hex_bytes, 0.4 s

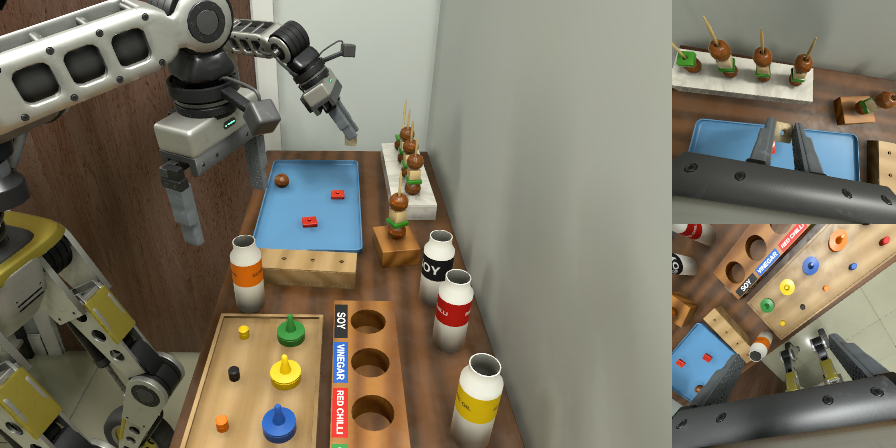R -124 290 505, 3 100 9, -47 9 -88, 110. L 31 387 975, 57 82 -7, -11 0 -99, 22. Base. Camera 551, 0 53 85, 100 0 0

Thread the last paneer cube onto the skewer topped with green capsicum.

800800800800800800000A8542780F8C48036EBD48800800800
